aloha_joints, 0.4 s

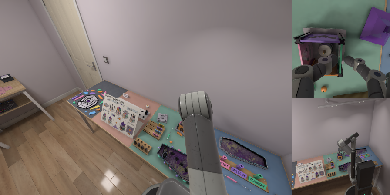R joints -42 49 -36 94 14 57 80, 624 142 100, -1 -8 -100, -18 -98 8, 13, tips 0 -19 175, 30 117 163, 0 17 178, -30 116 164. Torso joints 813. Base. Head 33 42. Camera 11 203 868, 62 41 -66, 55 -83 0
[-0.732, 0.850, -0.629, 1.642, 0.245, 1.003, 1.400, 0.08, 0.000, -0.019, 0.175, 0.030, 0.117, 0.163, 0.000, 0.017, 0.178, -0.030, 0.116, 0.164, 0.813, 0.000, 0.000, 0.000, 0.583, 0.726]

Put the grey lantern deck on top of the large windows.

[-0.756, 0.789, -0.607, 1.619, 0.153, 1.049, 1.284, 0.46, 0.000, -0.052, 0.175, 0.030, 0.124, 0.157, 0.000, 0.049, 0.178, -0.030, 0.124, 0.157, 0.813, 0.000, 0.000, 0.000, 0.583, 0.726]
